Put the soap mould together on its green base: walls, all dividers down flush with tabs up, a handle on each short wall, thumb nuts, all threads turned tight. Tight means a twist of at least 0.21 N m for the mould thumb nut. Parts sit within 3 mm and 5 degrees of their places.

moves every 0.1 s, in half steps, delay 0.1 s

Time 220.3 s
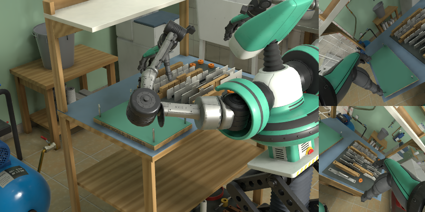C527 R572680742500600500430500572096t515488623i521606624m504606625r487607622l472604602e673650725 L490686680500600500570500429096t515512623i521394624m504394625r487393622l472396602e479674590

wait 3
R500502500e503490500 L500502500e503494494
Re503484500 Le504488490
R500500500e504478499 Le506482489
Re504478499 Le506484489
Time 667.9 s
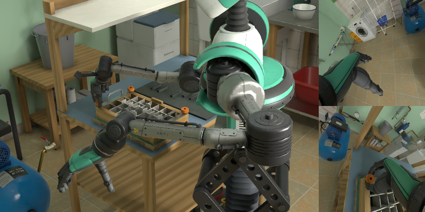C527 R428731710502600501454500589029t514523625i523567625m506566625r490543556l478542551e524693684 L446687509499600500598500478096t515512623i521394624m504394625r487393622l472396602e549634476

R499500499500376500500
R499498499497378500500t500501500i500501500m500502500r500498504l501498502
R500498500497380500500i500502500r500499504l500499503
R501496501497382503500m500502500r500498507l500498505
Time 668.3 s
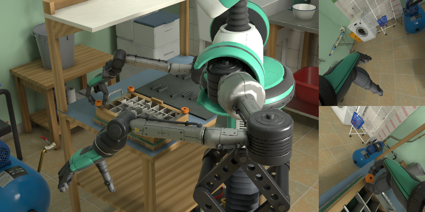C527 R428731710503600502402502521030t515523625i524568625m506568625r490542557l478541552e534690697 L446686509499600500598501478096t515512623i521394624m504394625r487393622l472396602e549634476

R501496501497386503500t500504500i500498500m500497500r500499507l501499506
R500496500496392501500t500506500i500496500m500495500l501499505
R499498499497398500500t500506500i500496500m500495500
R499498499497436500500t500505500i500501500m500498500
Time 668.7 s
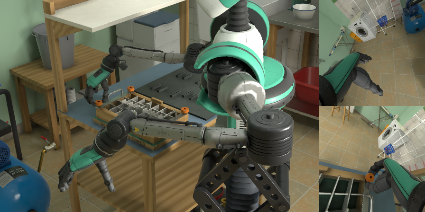C527 R428731710502600502417503445026t515527625i524568625m506567625r490540565l479539559e525680702 L446686509499600500598501478096t515512623i521394624m504394625r487393622l472396602e549634476

R500496497499510501500t500504499i499498499m500499499
R501498499500570500500t500509498i499495499m500497499r500500498l500500498
R501498499500600500500t501512496i499494499m500496498r500500497e581564501
R500498500500612503500t503511497m500495498r500500497l501500497e566566479
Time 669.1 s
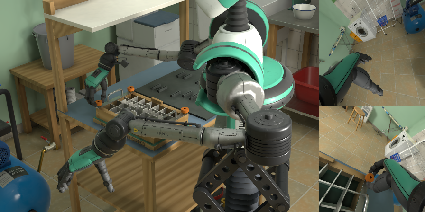C527 R428731710502600502419503441023t514528625i523567625m506565625r490540565l479539559e524680702 L446687509499600500598500478096t515512623i521394624m504394625r487393622l472396602e549634476

R499498499501618501500t504512497i500494499m500493498r500500497
R499498499501620501500r500500497l501501498
R499498499501620501500r500500497l500500498
R499498499501622501500m500495498r500500497l500500498
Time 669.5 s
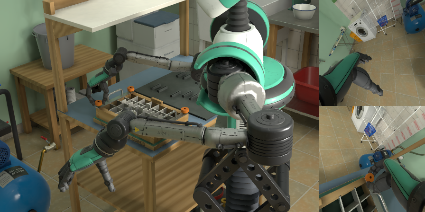C527 R428731710503600501402502517022t514528624i524566625m506564625r490540561l479539556e534691697 L446686509499600500598501478096t515512623i521394624m504394625r487393622l472396602e549634476

R497498500503626500500
R496498499503626500500t503512497r500500498l500500498
R496498499503626500500t501506499i499498500m500498500r500500499l500500499e411468445
R496498499503624500500t500501500i500501500m500501500r500500501l500500501e399442459
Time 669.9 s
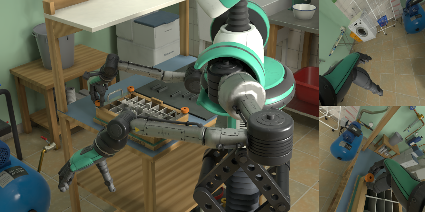C527 R428731710502600500450501587022t514528625i524566625m507563625r490540559l479540553e525694683 L446686509499600500598501478096t515512623i521394624m504394625r487393622l472396602e549634476

R497498500504564499500t501499500i500501500m500501500
R497498500501470499500t502499500i500503500m500502500
R500500503500402500500t502498500i500503500m500502500
R501498504500380500500t501497500i500504500m500503500
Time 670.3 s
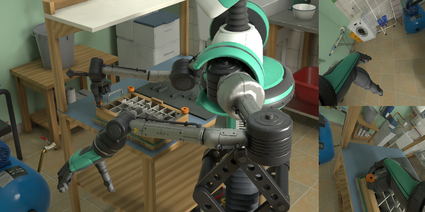C527 R428731709502600501487500599026t513525625i524567626m506566625r490540560l479540554e516689679 L445687509499600500598500478096t515512623i521394624m504394625r487393622l472396602e549634476

R501498501500376500500i500502500
R500498500499376501500
R499498499497376503500m500501500r500500502l500500502
R499496501497380503500t501501500i500499500l501499502
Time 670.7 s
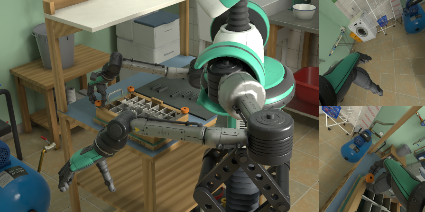C527 R428731710503600502416502554032t514523625i524570626m506569625r490540560l479540554e532692693 L446686509499600500598501478096t515512623i521394624m504394625r487393622l472396602e549634476

R500496503497382503500r500500502l501499503
R500496503497386500500r500500502
R499496501496390501500t500506500i500495500m500495500r500500504l500500503
R497496500496396501500t500506500i500494500
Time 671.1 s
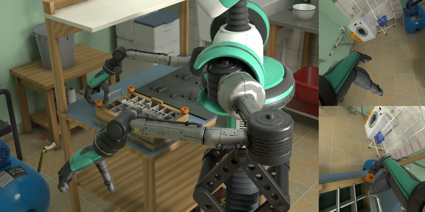C527 R428732710503600502404503474031t515524625i524570626m506569625r490540563l479538557e532684703 L446686509499600500598501478096t515512623i521394624m504394625r487393622l472396602e549634476

R499498499496402501500t500506500i500497500m500494500
R499496499499430501500t500503499m500499499
R501496499499468501500t500508498i499496499m500498499r500500499l500501499
Rt500513496i499494498m500496498r500500497l501500497
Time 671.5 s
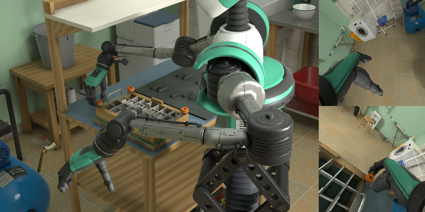C527 R428731710502600501440502420024t516527625i524567626m506565626r490540566l479539559e515673700 L446686509499600500598501478096t515512623i521394624m504394625r487393622l472396602e549634476

Rl501500497
Rm500495498r500500497l501500497
R499496499501526499500r500500497l500500497
R499496499500562500500
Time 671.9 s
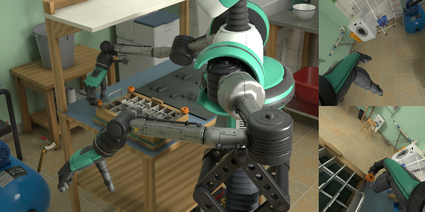C527 R428731710501600501442502419022t515528624i524566625m506566625r491540562l479539556e515672700 L446686509499600499598501478096t515512623i521394624m504394625r487393622l472396602e549634476

R501494499501586501500r499500497l500501498
R500494497501600501500e581566496
R499496499501612501500r500501497l500501498
R499496499500618503500e541554465
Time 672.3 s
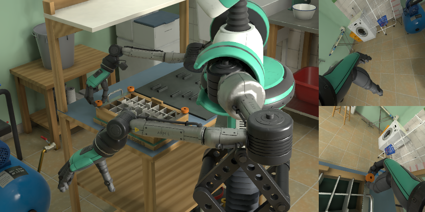C527 R428731710502600502408503460022t514528624i524566625m507566625r490540559l479540553e529683702 L446686509499600500598501478096t515512623i521394624m504394625r487393622l472396602e549634476

R499496499500618503500
R497496500501620501500t503512497r499501499l500501499
R499496501501624499500
R499496501501626499500
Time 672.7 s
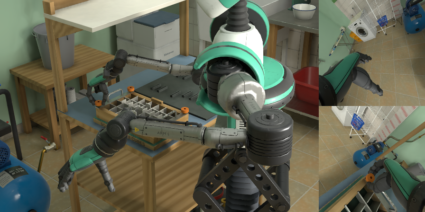C527 R428731709501600501409501542022t514528624i524565625m507565625r490541557l479541552e534693693 L446686509499600500598501478096t515512623i521394624m504394625r487393622l472396602e549634476

R497496500501626499500t502510497i499496499r500501499
R499496499501624499500t501504499i500498499m500499499e407464444
R499494499503618497500t500501500i500501500m500501500r500499500
R500494500503546497500t500499500i500502500m500501500r500499501e458472489
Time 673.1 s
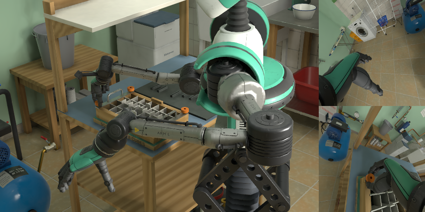C527 R428731709500600500475501597023t514527624i524565625m507565625r490542556l478541551e519692679 L446686509499600500598501478096t515512623i521394624m504394625r487393622l472396602e549634476

R499496499503452497500t501499500i500503500m500502500
R503502500501392499500t501498500i500503500m500502500
R504500501501376499500t500498500m500503500
R504500501501374499500
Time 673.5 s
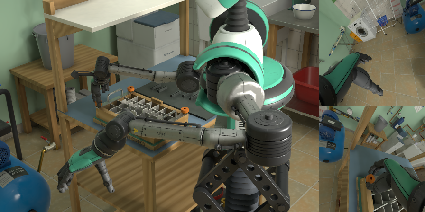C527 R428730709501600501464499593028t514525625i524568625m507568625r490541557l478541551e522692683 L446687509499600500598500478096t515512623i521394624m504394625r487393622l472396602e549634476

R500500500499374499500r500500501l500499501
R499500499499378499500r500499504
R499498501497380500500l501499505
R501500501497382500500t501500500r500500506l501499504
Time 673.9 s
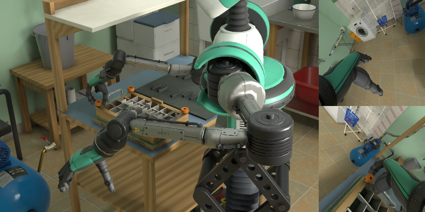C527 R428731709502600502405501531031t514523625i524569625m507570625r490540558l478540552e534691696 L446686509499600500598501478096t515512623i521394624m504394625r487393622l472396602e549634476

R500498503499384501500
R499498501497390503500t501506500i499496500m500495500r500500504l500499504
R499498501496394501500t500506500
R499498499497410500500t500506500i500496500m500495500
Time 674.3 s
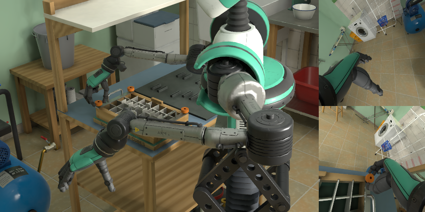C527 R428731710502600503412503453029t515525625i524568625m507569625r490540564l479539557e528682703 L446686509499600500598501478096t515512623i521394624m504394625r487393622l472396602e549634476

R499496499497478500500t499502499i500501500m500499500
R499498499500550500500t499507498i500498499m500498499r500500499
R503500500500594500500t499512497i499497499m500497498r500500497l501501498e581560507
R503498497499610501500t501513497i499495499m500496498e572566484
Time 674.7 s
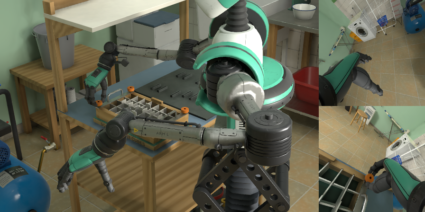C527 R428731710501600502428502431025t516526625i524566625m507566626r490540566l478539559e523679702 L445687509499600500598500478096t515512623i521394624m504394625r487393622l472396602e549634476

R501498499499616501500t503512497r500500497l501501497
R499498499500618500500i499494498m499494498r500500497e528548458
R497498497500620500500t504510497r500500497l500500498
R499498499501622501500r500500497l500500498
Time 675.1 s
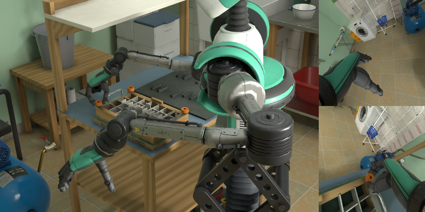C527 R428731710502600501401501511023t514529624i524567625m506566625r490540562l479540556e535690698 L446686509499600500598501478096t515512623i521394624m504394625r487393622l472396602e549634476

R497498500503624500500
R497498500501624499500t503511497i499494499m500496499r500501497l500501498
R497498497500624497500t502507499i500497500m500498500r500500499l500500499e411474442
R497498497501626496500t500502500i500501500m500501500r500500501l500500501e399446459
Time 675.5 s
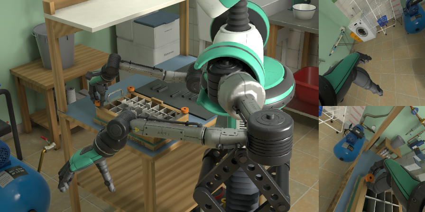C527 R428731710500600500445500583023t515527624i524566625m506564625r490540559l479540554e526695683 L446686509499600500598501478096t515512623i521394624m504394625r487393622l472396602e549634476

R499498499503588497500t500499500i500501500m500501500
R499498499503498497500i500502500m500502500
R500500500500418497500t501499500i500503500m500502500
R501498501501382499500i500502500
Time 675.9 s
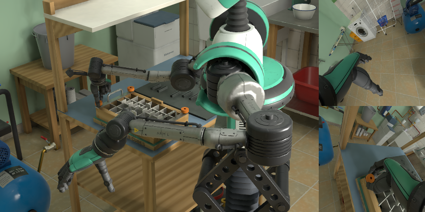C527 R428730709501600501493499600026t514526624i524567625m506566625r490540560l478540554e515689679 L445687509499600500598500478096t515512623i521394624m504394625r487393622l472396602e549634476

R504498501500376500500t500499500i500499500
R501500501500376500500
R500500500500376500500i500499500m500501500r500500502l500500501
R499498499499378501500t500499500i500501500m500502500l501499503
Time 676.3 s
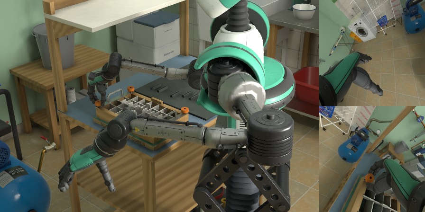C527 R428731709502600502420500560028t514525624i524568625m506568625r490540560l478540554e531693692 L446686509499600500598501478096t515512623i521394624m504394625r487393622l472396602e549634476

R500498500497380500500i500502500r500500502
R500498503497384500500m501501500r500500502l501499503
R499498504497388500500t501504500i500498500m501497500r500500504l500500503
R499498501496392501500t501506500i500496500m500495500
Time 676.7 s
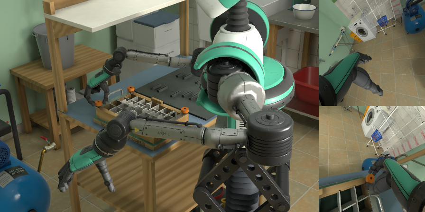C527 R428731709502600503402503480030t514524624i524569625m506570625r490540563l479539558e533685703 L446686509499600500598501478096t515512623i521394624m504394625r487393622l472396602e549634476

R499498499496396501500m500495500
R499496499497420500500t499500500i500496500m499500500
R499496499499460501500t499503499i499500500m500499499
R500498497500488500500t499508498i499499500m500497499r500500499l500500499
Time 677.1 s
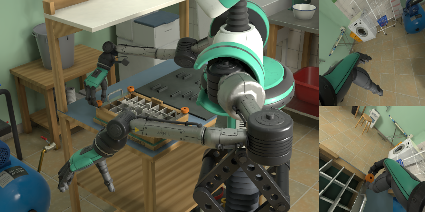C527 R428731710501600502438502422025t516526625i524566625m506566626r490540566l479539560e517674701 L446686509499600500598501478096t515512623i521394624m504394625r487393622l472396602e549634476

Rt500513497i499497499m500495499r500500497l501500497
Rt500513497i500495499
R497498500499522499500m500494498r500500497l501500497
R497498500499562499500r500500497
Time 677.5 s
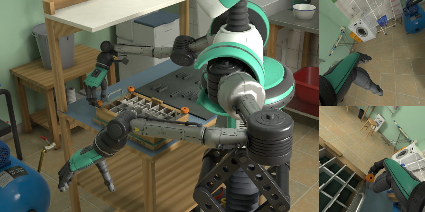C527 R428731710501600502442502418023t516527625i523565625m506565625r490540563l479539557e515673700 L446686509499600499598501478096t515512623i521394624m504394625r487393622l472396602e549634476

R500498500500592500500l500500498
R500500500500606500500r500500497l500500498e581566496
R500500500500610500500
R499500501500614500500r500501497l500501498e540550466
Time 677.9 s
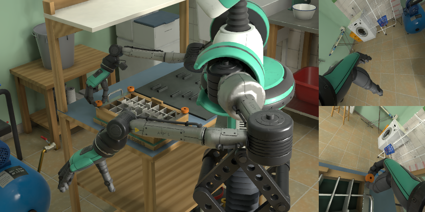C527 R428731710502600501408503462023t516527625i524565625m506565625r491540560l479539555e529683702 L446686509499600500598501478096t515512623i521394624m504394625r487393622l472396602e549634476

R499500501501618501500
R499500501501622501500
R499500501501624499500r499501499l500501498
R499500501500624497500
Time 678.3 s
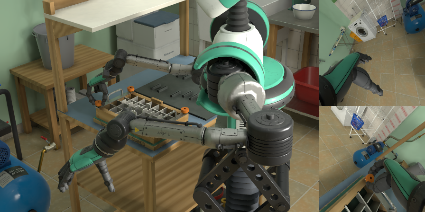C527 R428731709501600500409501542023t515527625i524565625m506565625r491541557l479540553e534693694 L446686509499600500598501478096t515512623i521394624m504394625r487393622l472396602e549634476

R499500501503624497500t501511497i499497499m500495498
R500500500501624496500t501505499i500499499m500498499l500500501e407464444
R500498500501618496500t501500500i500501500m500501500r501499501
R500498500503546497500t501499500i500501500m500501500l500499501e459472487
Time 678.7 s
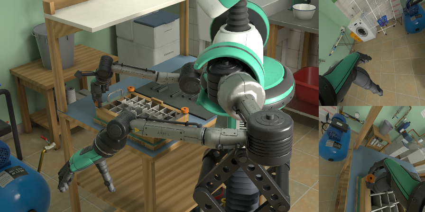C527 R428731709500600499475501597023t515527625i524565625m506566625r490542557l478541551e519692680 L446686509499600500598501478096t515512623i521394624m504394625r487393622l472396602e549634476

R501500499503452497500t501499500i500503500m500502500
R504502501500394497500t500498500i500503500m500502500
R504500501499378499500t499497500i500503500m500503500
R503500500500374500500
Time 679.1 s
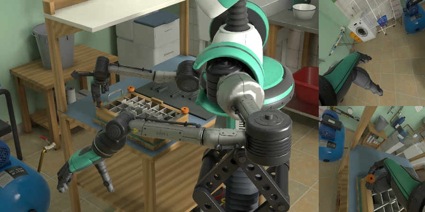C527 R428731709501600501464500593028t516524625i524567625m506568625r491540558l478540552e521692683 L446687509499600500598500478096t515512623i521394624m504394625r487393622l472396602e549634476

R501500499500374500500r500500502l501500502
R499500499499376501500t500501500i500501501l500500503
R499498501497380500500r499501504l500499503
R500500503497382500500r499500504l500500502
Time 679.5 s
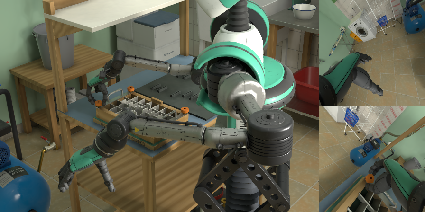C527 R428731709502600502405502531032t515523625i524569625m506570625r491540559l478540554e534691697 L446686509499600500598501478096t515512623i521394624m504394625r487393622l472396602e549634476

R500498503496384501500l500500502
R500498503497390503500t500506500i500493500m500495500r500499504l501499504
R500498500497398503500
R499498499496410501500t500506499i500494499m500495500
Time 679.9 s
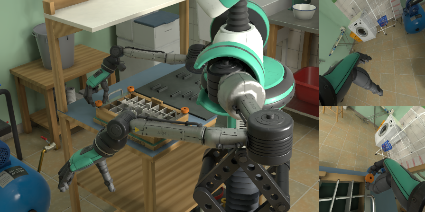C527 R428731710502600502412503453028t515525625i524568626m506569625r490540564l478539558e527682703 L446686509499600500598501478096t515512623i521394624m504394625r487393622l472396602e549634476

R499498499497472500500t499503499m500499500
R501498499499544499500t500507498i499494498m500499499r500500499l500501499
R503498500500588500500t500514497i499494499m500497499r500500497l500500498e581560510
R503498500500606500500t502515496i499494498m500496498l501500497e574566489
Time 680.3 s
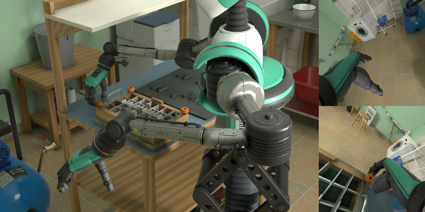C527 R428731710502600501424502435024t514526625i524564626m506565625r490540566l479539559e522678702 L445687509499600500598500478096t515512623i521394624m504394625r487393622l472396602e549634476

R500498500500614500500t504514497i499493498r500500497l501501497
R499498499501618501500t504512497m500495498r500500497l501501497
R499498499501620501500t504512497i498492498r500500497e507542450
R499498499501622499500r500500497l500500498
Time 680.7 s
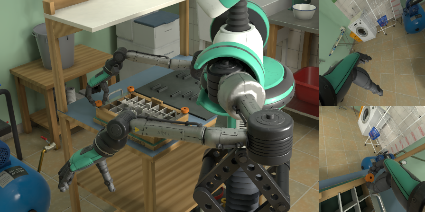C527 R428731710502600500400502507023t514528624i525565626m507565625r490540562l479540555e534689699 L446686509499600500598501478096t515512623i521394624m504394625r487393622l472396602e549634476

R497498500501624499500
R497498500501624499500t504513497r500501497l500500498
R499498499503624497500t503509498i499495499m500497499r500501499e418480435
R497498497503624497500t501503500i500499500m500499500r500500501l500500501e404452455
